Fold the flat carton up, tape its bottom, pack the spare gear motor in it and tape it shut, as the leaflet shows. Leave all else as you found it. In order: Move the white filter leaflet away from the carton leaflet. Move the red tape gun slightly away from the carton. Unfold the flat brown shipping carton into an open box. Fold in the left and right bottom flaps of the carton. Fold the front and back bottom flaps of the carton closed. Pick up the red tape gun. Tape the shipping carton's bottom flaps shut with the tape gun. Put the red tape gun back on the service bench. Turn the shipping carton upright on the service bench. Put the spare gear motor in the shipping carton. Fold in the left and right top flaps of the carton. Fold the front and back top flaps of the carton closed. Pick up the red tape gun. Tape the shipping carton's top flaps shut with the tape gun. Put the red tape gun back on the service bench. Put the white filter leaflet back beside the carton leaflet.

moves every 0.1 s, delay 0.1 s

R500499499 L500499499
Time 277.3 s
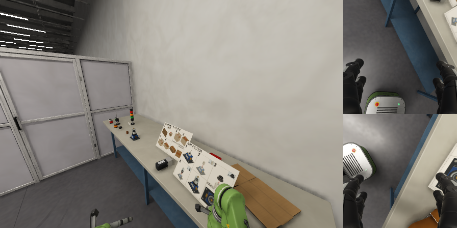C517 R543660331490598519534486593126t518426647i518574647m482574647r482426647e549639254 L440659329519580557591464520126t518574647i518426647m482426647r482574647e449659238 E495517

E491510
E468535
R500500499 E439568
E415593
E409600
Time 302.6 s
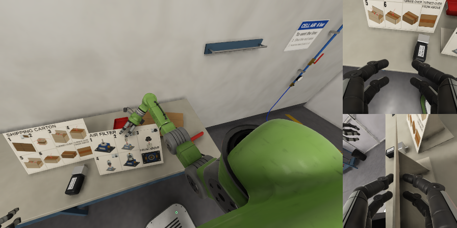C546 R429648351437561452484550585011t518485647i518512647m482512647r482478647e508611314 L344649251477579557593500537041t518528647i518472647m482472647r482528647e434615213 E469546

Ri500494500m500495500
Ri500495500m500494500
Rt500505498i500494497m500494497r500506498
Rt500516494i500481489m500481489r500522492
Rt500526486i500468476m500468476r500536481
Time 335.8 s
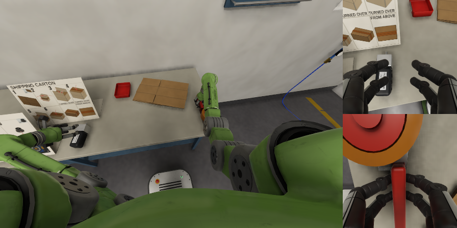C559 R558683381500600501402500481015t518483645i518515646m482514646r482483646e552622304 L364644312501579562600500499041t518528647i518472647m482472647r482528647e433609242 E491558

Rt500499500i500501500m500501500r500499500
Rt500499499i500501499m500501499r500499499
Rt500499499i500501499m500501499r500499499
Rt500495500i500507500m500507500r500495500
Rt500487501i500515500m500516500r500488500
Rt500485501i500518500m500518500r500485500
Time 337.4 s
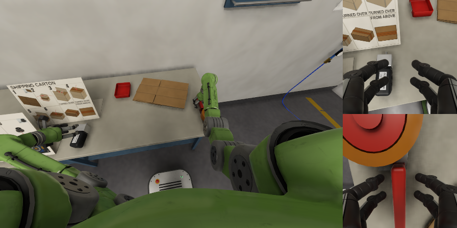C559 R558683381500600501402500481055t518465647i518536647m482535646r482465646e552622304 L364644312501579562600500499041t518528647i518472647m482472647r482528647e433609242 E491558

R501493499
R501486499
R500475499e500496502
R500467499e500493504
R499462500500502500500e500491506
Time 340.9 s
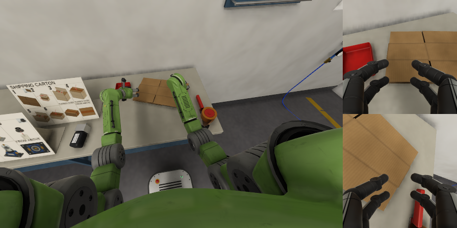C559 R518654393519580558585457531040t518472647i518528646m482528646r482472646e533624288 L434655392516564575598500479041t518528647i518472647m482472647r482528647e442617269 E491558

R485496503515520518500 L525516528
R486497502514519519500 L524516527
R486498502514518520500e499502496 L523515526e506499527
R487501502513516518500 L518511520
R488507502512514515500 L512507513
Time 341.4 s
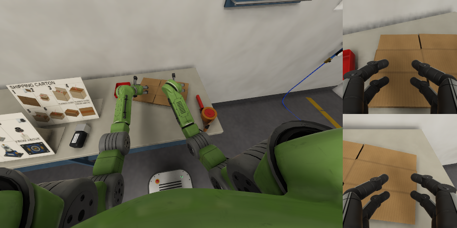C559 R510653396516569570599486491040t518472647i518528646m482528646r482472646e532626283 L446664407516564575598500478041t518528647i518472647m482472647r482528647e445616282 E491558

R492518501508509510500
R496526499504505506500 L501501500
R499525498
R500518499 L500499499
R500509499
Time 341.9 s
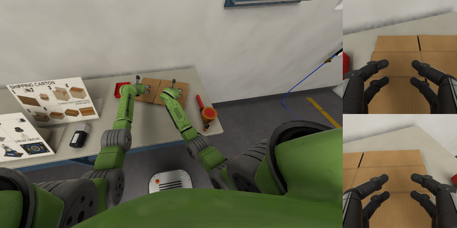C559 R507662396516565575598500478040t518472647i518528646m482528646r482472646e532629281 L448665409516564575598500479041t518528647i518472647m482472647r482528647e446615285 E491558

hold
hold
R501499499
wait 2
R500504498 L500503498
R499509498 L500508498
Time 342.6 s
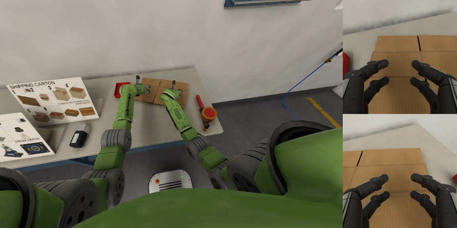C559 R507664396516565575598500479040t518472647i518528646m482528646r482472646e532629281 L448665409516564575598500479041t518528647i518472647m482472647r482528647e446615285 E491558

R499516497 L499516497
R499521497 L498521496
R499523497501499500500 L498523496
R499520498 L499520497500499500500
R500516498 L500517498
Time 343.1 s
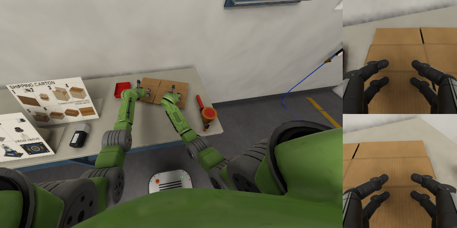C559 R506674395516564575598500479040t518472647i518528646m482528646r482472646e532631280 L448675408516564575598500479041t518528647i518472647m482472647r482528647e445617285 E491558

R500514498 L501514498
R501511498 L501510499
R501506499 L501505499
R502504497500499500500 L501505495
R505504494499497500500 L502505491499499500500
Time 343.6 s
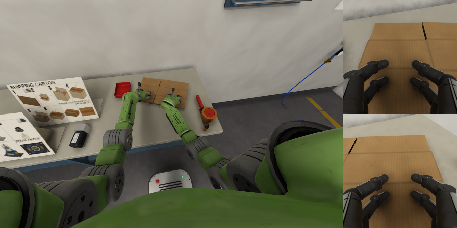C559 R506679396515564576598500480040t518472647i518528646m482528646r482472646e532632280 L448679409516564575598500480041t518528647i518472647m482472647r482528646e445619287 E491558

R509504488499494500500 L504505484499497500500
R514504481499490500500 L506504477499495501500
R517504474499486499500m500502501 L508504470499493501500
R518504471499484499500r500502500 L509504467499492501500r500503501
R516504472500484500500m500503501 L509504465500492500500r500504502
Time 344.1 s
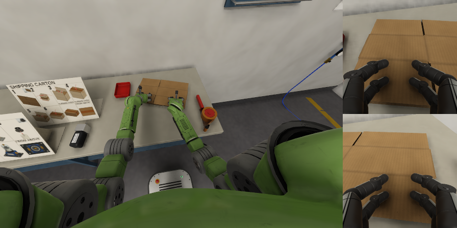C559 R511679388503564577600500496040t518472647i518528646m482527646r482471647e539635271 L450679399510564576599500488041t518528647i518472647m482472647r482525646e448622278 E491558

R512504476500485500500 L508504466500492500500
R508503482500489499500 L508505466499491501500r500505501
R504502488499493499500m500503501r500501500 L508505466498491501500
R502499494m500502500 L507504466499491501500r500503500
R501491498m500499500 L507498468500491500500r500499500
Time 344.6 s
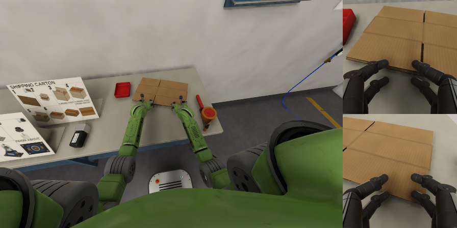C559 R514679379488564576599500516040t518472647i518528646m482529647r482473647e545637258 L453681381496564576600500505041t518528647i518472647m482472647r482530647e451626257 E491558

R501486498r500499500 L507499470500492500500
R500480499 L506498474501493500500
R500477499 L503499481500495500500
R500478499 L502499489500497500500
R500484500 L501497495500498500500
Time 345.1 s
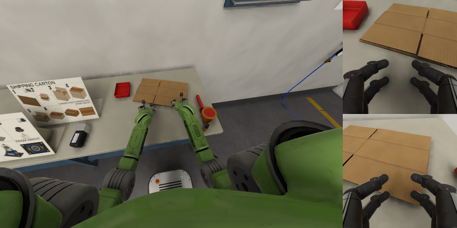C559 R515671379488564576599500516040t518472647i518528646m482528647r482472647e545636258 L455680370489564576599500515041t518528647i518472647m482472647r482529647e452627248 E491558

R499489500 L501493498
R500494500 L500486499
R500497499 L500481499
L500477499
L500477499
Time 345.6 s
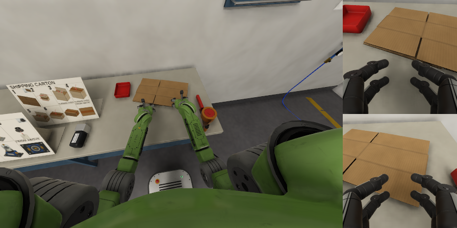C559 R515667379488564576599500516040t518472647i518528646m482528647r482472647e545635258 L456675369488564576599500516041t518528647i518472647m482472647r482529647e452626246 E491558

L500483499
L500488500
L500495499
hold
hold
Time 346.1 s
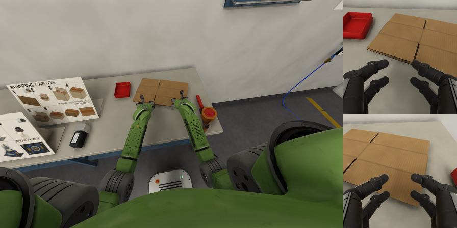C559 R515667379488564576599500516040t518472647i518528646m482528647r482472647e545635258 L456668369488564576599500516041t518528647i518472647m482472647r482529647e452624246 E491558

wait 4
L499500499
hold
hold
hold
R498500503500502500500 L499500505500502500500
R495501508500505500500 L497501513500504500500
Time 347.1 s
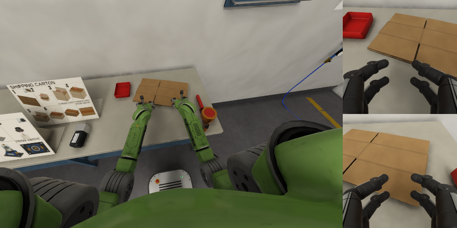C559 R515667379488564576599500515040t518472647i518528646m482528647r482472647e545635258 L455668369488564576599500516041t518528647i518472647m482472647r482529647e452624246 E491558

R491503516500509500500 L494502526500507500500
R488505522500513500500 L491503536500509500500
R485506526500516500500 L489503543500511500500
R484506526500517500500 L488503545500513500500
R487507522501514500500 L489502545501513500500
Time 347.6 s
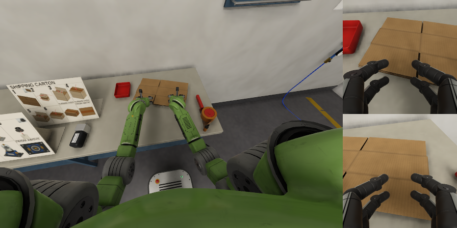C559 R509671391507565576600500492040t518472647i518528646m482528647r482472647e537633273 L451671388501565576600500499041t518528647i518472647m482472647r482529647e450623264 E491558

R491510515501510500500 L489503543501512500500
R495515507500506500500 L491506536500511500500
R498516502 L493509528500508500500
R500516499 L496513516500505500500
R501513498 L499515506
